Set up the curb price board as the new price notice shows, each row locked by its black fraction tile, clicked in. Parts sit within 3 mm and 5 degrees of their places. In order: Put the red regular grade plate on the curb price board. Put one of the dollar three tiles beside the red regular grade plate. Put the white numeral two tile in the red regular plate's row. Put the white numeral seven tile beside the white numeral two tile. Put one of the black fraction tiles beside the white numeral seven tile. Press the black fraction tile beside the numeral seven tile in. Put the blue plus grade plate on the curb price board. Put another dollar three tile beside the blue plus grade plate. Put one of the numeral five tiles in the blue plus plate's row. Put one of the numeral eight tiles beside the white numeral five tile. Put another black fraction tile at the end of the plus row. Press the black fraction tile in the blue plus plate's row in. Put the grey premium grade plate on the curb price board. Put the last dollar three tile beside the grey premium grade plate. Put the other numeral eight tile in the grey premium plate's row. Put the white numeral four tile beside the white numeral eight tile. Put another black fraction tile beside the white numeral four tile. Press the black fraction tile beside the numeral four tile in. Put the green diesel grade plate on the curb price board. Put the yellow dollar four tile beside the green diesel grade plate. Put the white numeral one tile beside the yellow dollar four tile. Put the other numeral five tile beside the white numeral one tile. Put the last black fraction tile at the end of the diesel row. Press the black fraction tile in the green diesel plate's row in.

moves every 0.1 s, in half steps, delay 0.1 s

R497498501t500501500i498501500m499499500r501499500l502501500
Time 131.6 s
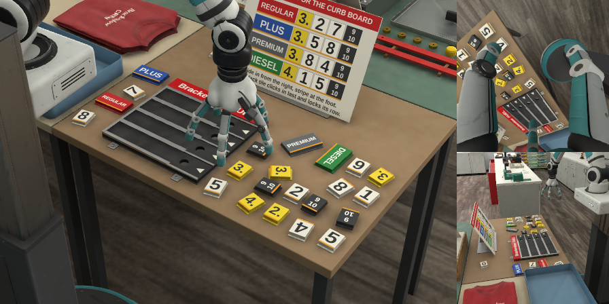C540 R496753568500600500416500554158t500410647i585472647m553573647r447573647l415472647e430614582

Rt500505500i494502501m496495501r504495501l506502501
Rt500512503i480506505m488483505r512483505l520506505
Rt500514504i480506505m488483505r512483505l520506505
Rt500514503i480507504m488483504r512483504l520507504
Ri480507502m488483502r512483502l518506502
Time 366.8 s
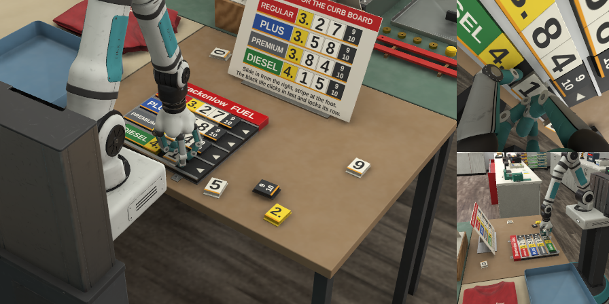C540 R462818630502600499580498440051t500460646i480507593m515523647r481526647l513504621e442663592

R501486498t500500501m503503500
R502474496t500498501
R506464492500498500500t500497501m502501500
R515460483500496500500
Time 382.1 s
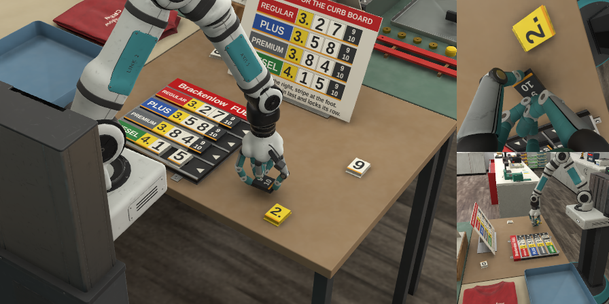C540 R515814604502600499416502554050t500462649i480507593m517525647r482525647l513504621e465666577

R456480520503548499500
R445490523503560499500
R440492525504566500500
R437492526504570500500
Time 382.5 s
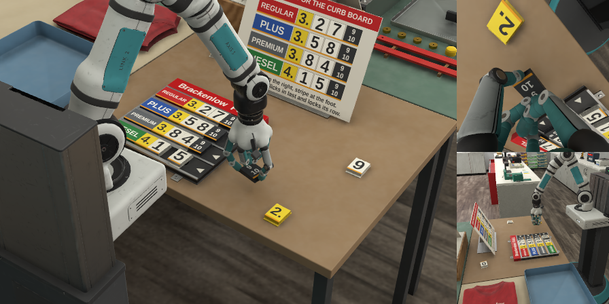C540 R505808609503600500443501582050t500462649i480507593m517525647r482525647l513504621e454661576

R439494527504570500500
R439498527506570501500
R439500527506570501500
R437502526506570501500
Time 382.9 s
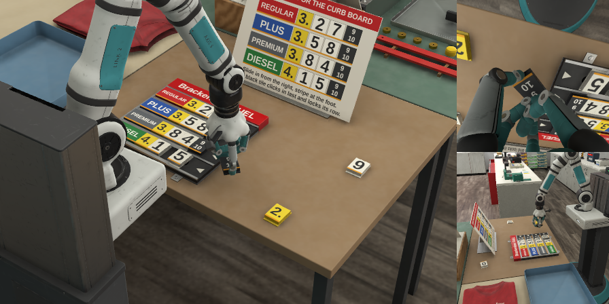C540 R491808615504600502492498600050t500462649i480507593m517525647r482525647l513504621e447659577

R438504524506570501500
R442508524505566503500
R448510522505560503500
R459510517505546503500
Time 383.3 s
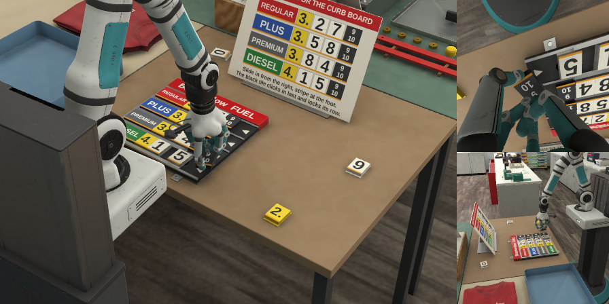C540 R480809620505600504536495593050t500462649i480507593m517525647r482525647l513504621e443659578

R472510510504530502500
R487506504504516502500
R496504500502506501500
hold
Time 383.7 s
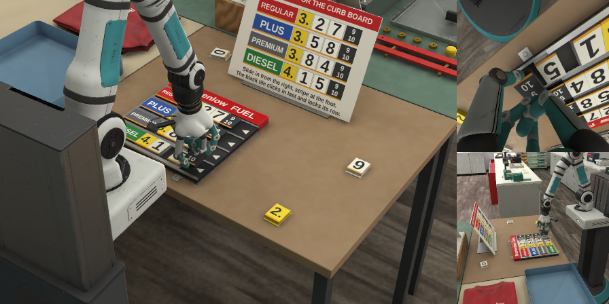C540 R473811623505600505558493581050t500462649i480507593m517525647r482525647l513504621e442659580

hold
hold
hold
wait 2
R504498497
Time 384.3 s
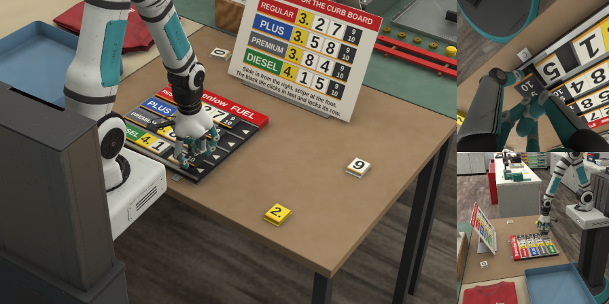C540 R473811623505600505559493581050t500462649i480507593m517525647r482525647l513504621e442659581

hold
hold
hold
R500508500499500502500
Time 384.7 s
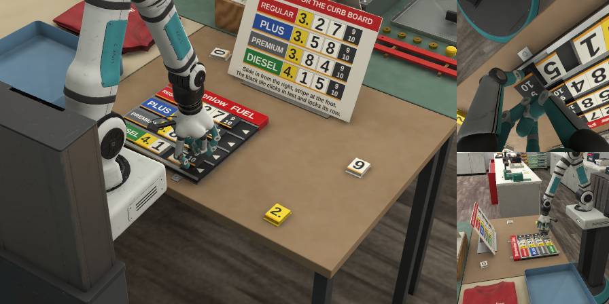C540 R474811623505600505559493581050t500462649i480507593m517525647r482525647l513504621e442659581

R500516500
R499516502
R495512502
R486506509
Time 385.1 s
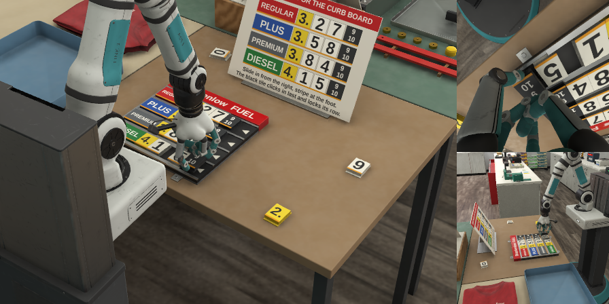C540 R473814624504600505559494581050t500462649i480507593m517525647r482525647l513504621e444661584

R479502514
R474500516
R474498516500500500500
R483498511
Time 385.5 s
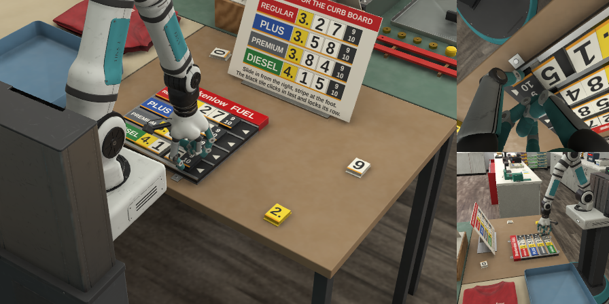C540 R469815627504600504559494581050t500462649i480507593m517525647r482525647l513504621e442661586

R490500506499500502500
R496502500498500504500
R500502500
R503500499497500501500
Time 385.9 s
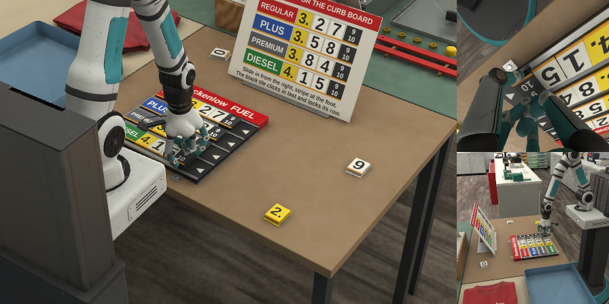C540 R467815629503600503559495581050t500462649i480507593m517525647r482525647l513504621e442661587

R501500498
hold
hold
hold
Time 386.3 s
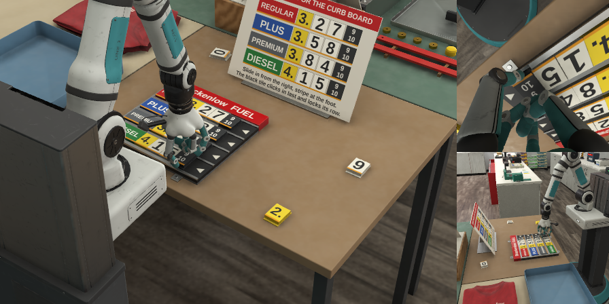C540 R467816629503600502559496581050t500462649i480507593m517525647r482525647l513504621e443662588

Rt500492499m502503499r497504500
Rt500493499r498503499
Rt500493498
Rt500494499m503505500r498503500
Rt500499500m503503501
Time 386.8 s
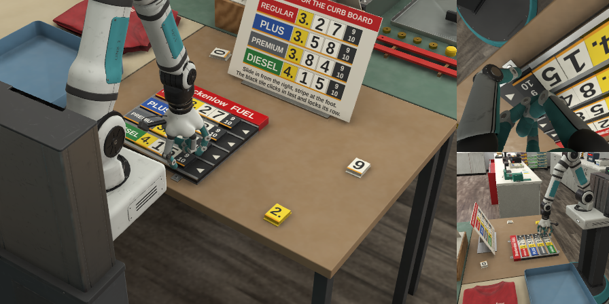C540 R467816629503600502559496581060t500454648i480507593m519527646r480527647l513504621e443662588

Rm503504502
Rm504505502r499502501
Rt500501500m505506502
Rt500501500m505507502
Rm505507502r499501501
hold
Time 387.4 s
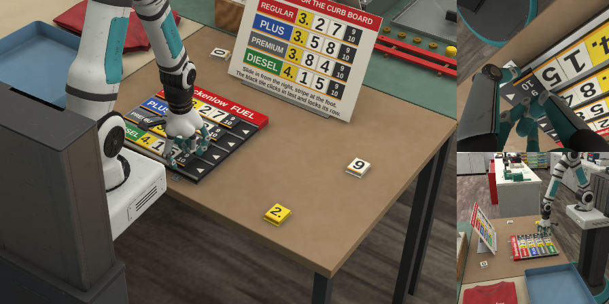C540 R467816628503600502559496581063t500455648i480507593m522530647r479529647l513504621e443662588

hold
Rm502505501
hold
R503498499m501504501r499501500
R503490499m500504501
R504484502m499503501r499500499
R506482505505500498500m496501500r500499499
R511486513510500494500t500501500m498498500
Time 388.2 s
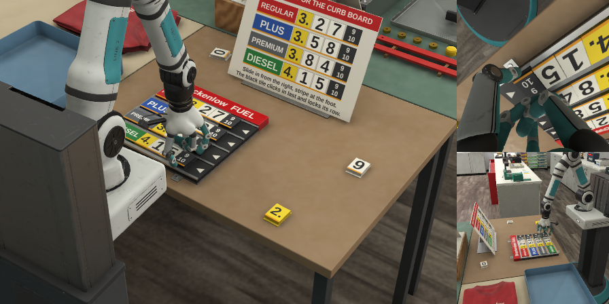C540 R467813629503600503559496581065t500455648i480507593m522533648r478529647l513504621e441661585

R518488521516502490500t500502499m500497499r500501500
R521490524517502489500m501497499r500501500
R518494521514500489500
R513502514510500494500
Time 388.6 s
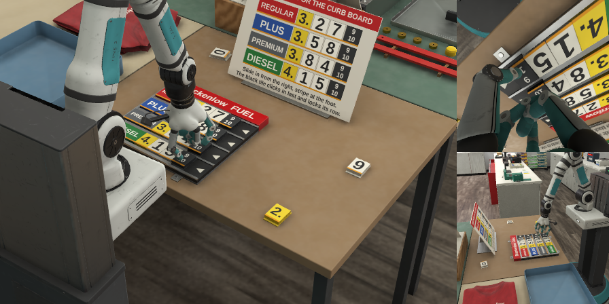C540 R471811634511599513559483579062t500457647i480507593m521530647r479529647l513504621e440660584

R506508505
R503512499
R499514497
R501518498t500499500
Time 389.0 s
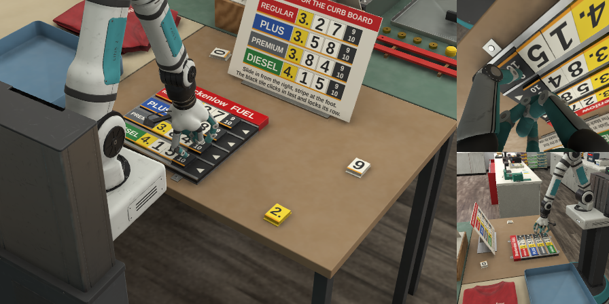C540 R472812636512598516558480579060t500459646i480507593m521530647r479529647l513504621e442661586

R502522501
R504522502t500497501
hold
hold
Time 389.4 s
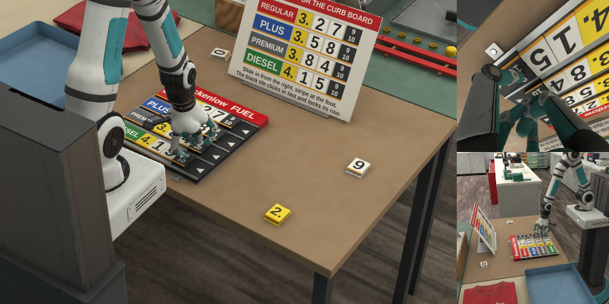C540 R471814635511598514558482579057t500463642i480507593m521530647r479529647l513504621e442661587

hold
R506484505
R508448506t500497503
R505408498
